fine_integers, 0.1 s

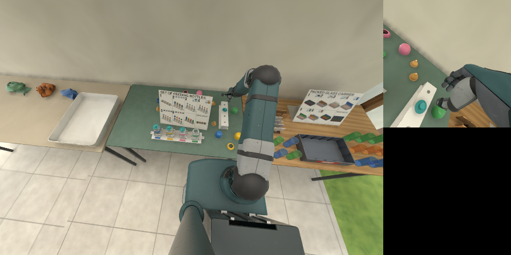R 709 -59 207, 0 0 -100, 99 -11 0, 28, tips 15 25 125, 24 68 126, 6 68 125. Base. Camera 4 179 1003, 46 4 -88, 9 -100 0
70855,-5888,20710,23351,20929,12,2787,1532,2532,12451,2430,6827,12556,615,6811,12549,0,0,0

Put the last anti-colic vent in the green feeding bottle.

70763,-5893,20000,23350,20911,0,2828,1548,2539,12453,2433,6879,12556,610,6856,12545,4,1,-5
